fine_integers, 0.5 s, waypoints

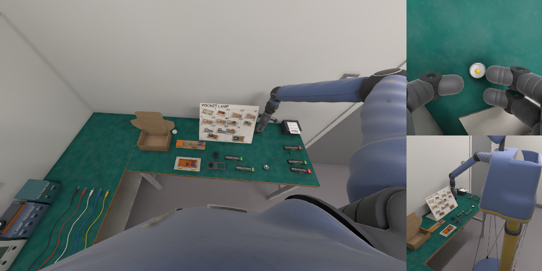R 777 -536 32, 0 1 -100, -81 58 0, 24, tips 0 -24 159, 15 23 160, -15 23 160. Base. Head -5 55. Camera 129 -15 934, 57 -5 -82, -9 -100 0
77726,-53648,3182,-14356,27924,90,2444,0,-2430,15867,1517,2271,16019,-1517,2257,16016,0,0,0,-866,9601

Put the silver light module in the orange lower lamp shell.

77143,-53979,956,-14122,27973,56,2432,0,-2379,15808,1517,2298,16032,-1517,2284,16029,1,-7,1,-871,9598
